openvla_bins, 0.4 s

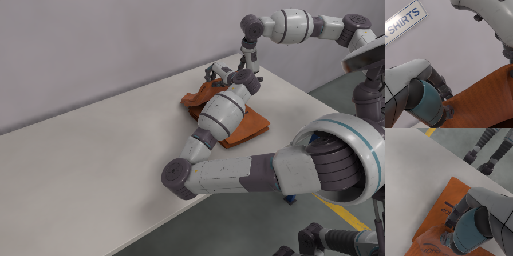R 231 -266 1477, -38 26 89, 44 90 -8, 2, tips 27 48 152, 29 72 154, 6 68 153. L 96 -208 1401, -34 34 88, 47 87 -15, 3, tips 19 -49 151, 30 -72 154, 6 -73 155. Base. Camera 1792, 4 -75 -66

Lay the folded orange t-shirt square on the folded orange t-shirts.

135 142 129 128 128 128 0 128 128 128 128 128 128 128 128 128 134 142 128 130 127 130 0 128 128 128 128 128 128 128 128 128 128 128 128
